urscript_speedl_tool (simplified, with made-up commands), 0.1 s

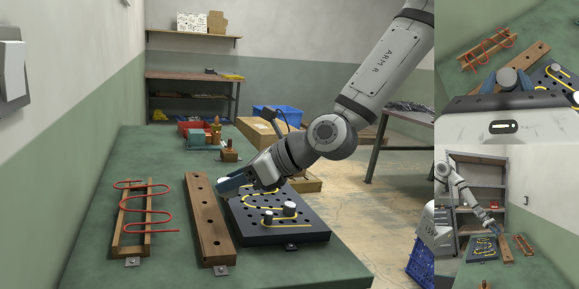R 41 266 540, -73 59 34, 43 0 91, 48. Camera 371, 2 33 95, 100 -7 0

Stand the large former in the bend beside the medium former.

speedl(in_tool([-0.050, 0.182, -0.056, 0.00, 0.00, 0.00]), a=5)
rq_move(167)
